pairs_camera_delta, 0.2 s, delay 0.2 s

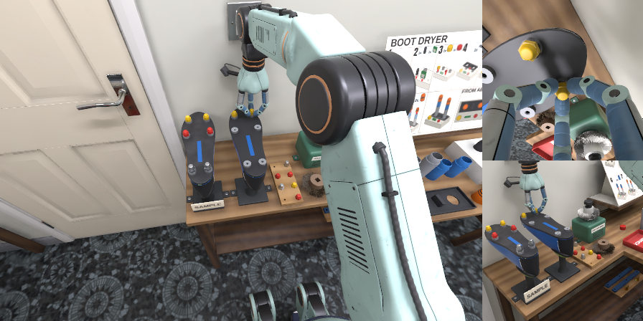R 34 -162 694, 1 62 79, 82 -45 34, 12, tips 0 -14 146, 13 7 146, -12 6 147. Base. Head -9 52. Camera 647, 0 -62 -79

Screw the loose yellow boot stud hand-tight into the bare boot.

position x=+0 y=-1 z=+0 rotation rx=+0.0 ry=-7.9 rz=-10.1 grip=+6 thumb thumb_x=+0 thumb_y=-4 thumb_z=+0 index index_x=+4 index_y=+2 index_z=+0 middle middle_x=-4 middle_y=+2 middle_z=+0 | base forward=+0 left=+0 turn_left=+0.0
